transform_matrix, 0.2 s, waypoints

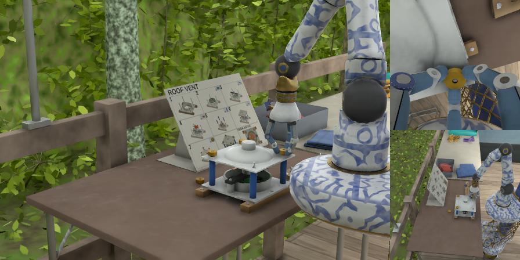R 282 -175 137, 0 0 -100, -96 -27 0, 23, tips 0 -19 147, 17 10 146, -18 9 146. Base. Camera 44 1471 665, 29 -92 -27, -95 -30 0
matrix: 0.273 -0.962 -0.001 0.282 -0.962 -0.273 0.002 -0.175 -0.002 0.000 -1.000 0.137; gripper: 0.023; thumb: 0.000 -0.019 0.147; index: 0.017 0.010 0.146; middle: -0.018 0.009 0.146
base: 0.000 0.000 0.000

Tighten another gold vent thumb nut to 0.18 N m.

matrix: 0.306 -0.952 -0.001 0.282 -0.952 -0.306 0.002 -0.175 -0.002 0.000 -1.000 0.137; gripper: 0.025; thumb: 0.000 -0.020 0.147; index: 0.018 0.011 0.146; middle: -0.019 0.010 0.146
